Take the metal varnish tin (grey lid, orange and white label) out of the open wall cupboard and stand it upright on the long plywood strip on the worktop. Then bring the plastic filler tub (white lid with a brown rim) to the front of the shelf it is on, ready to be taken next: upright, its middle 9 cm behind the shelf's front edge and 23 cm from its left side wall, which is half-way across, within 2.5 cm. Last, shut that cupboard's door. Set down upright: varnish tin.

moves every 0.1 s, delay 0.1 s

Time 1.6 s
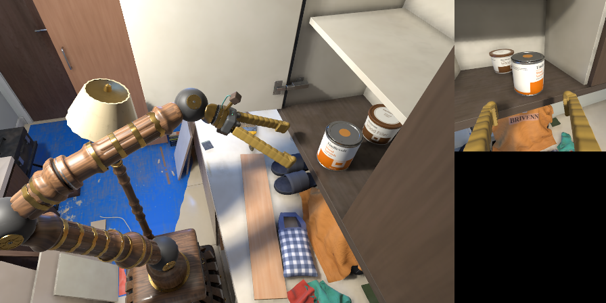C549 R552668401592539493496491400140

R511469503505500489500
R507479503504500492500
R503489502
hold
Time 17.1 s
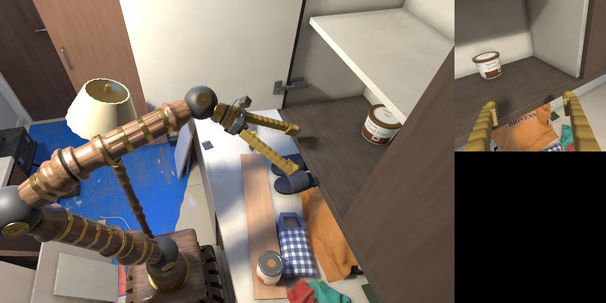C549 R558670397589544487485501401140

R543492535499490498500
R545496533500491498500
R547498531500493498500
R548500528500494498500
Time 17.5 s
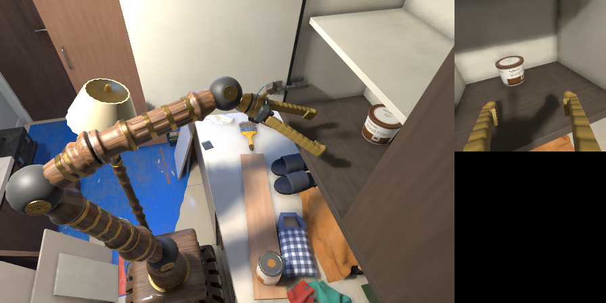C549 R577666412590544500500500400140

R547502525500494498500
R543502518500496498500
R535502512500498498500
R523502507
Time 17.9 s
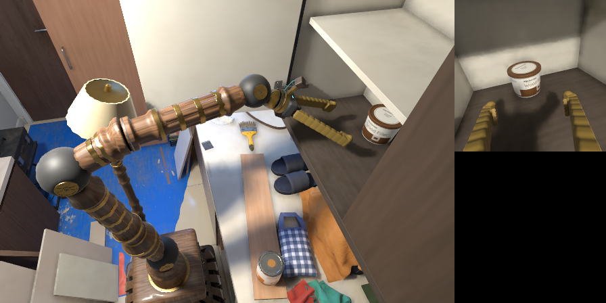C549 R597667422590543506507500400140

R511500503
R503500501
R499500501
hold
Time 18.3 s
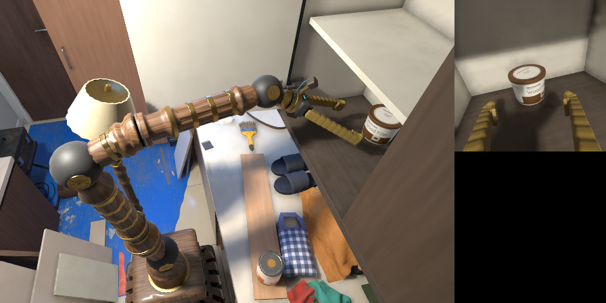C549 R604667424590542507508500400140

hold
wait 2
R498499502
hold
hold
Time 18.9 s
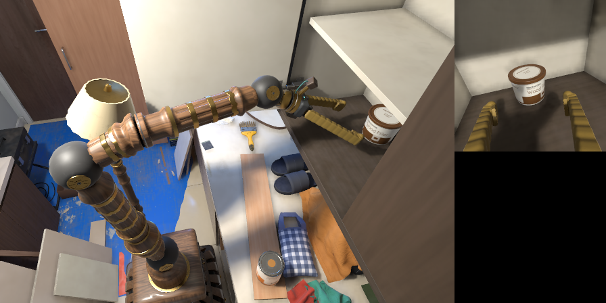C549 R604667424591542507508500400140

hold
R503501502
R511504502
R523508503
R531510504
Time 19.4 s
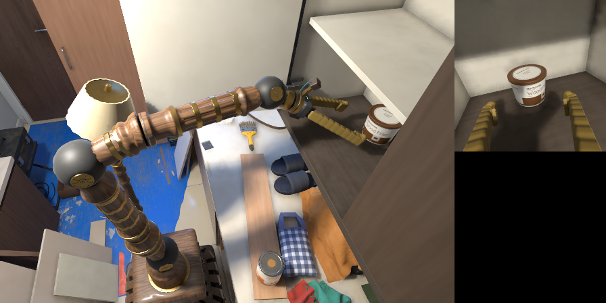C549 R608669424591542507508500400140

R536511505
R536509504500500500500
R532507503
R525504503
